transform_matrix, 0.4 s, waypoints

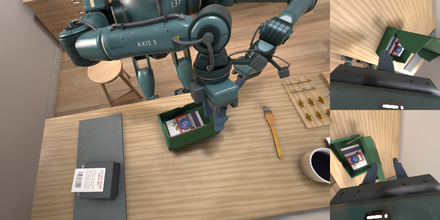R 558 37 296, 44 3 -90, 89 8 44, 43. L 439 179 158, 27 -42 -87, 31 -82 49, 0. Base. Camera 670 -79 680, -40 2 -91, 24 97 -9
right matrix: -0.084 0.894 0.440 0.558 0.996 0.078 0.031 0.037 -0.007 0.441 -0.898 0.296; gripper: 0.043
left matrix: 0.913 0.306 0.271 0.439 0.398 -0.817 -0.417 0.179 0.094 0.488 -0.868 0.158; gripper: 0.000
base: 0.000 0.000 0.000

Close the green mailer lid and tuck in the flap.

right matrix: -0.081 0.894 0.442 0.549 0.997 0.075 0.031 0.039 -0.006 0.443 -0.897 0.263
left matrix: 0.936 0.302 0.182 0.490 0.351 -0.749 -0.562 0.193 -0.034 0.589 -0.807 0.145
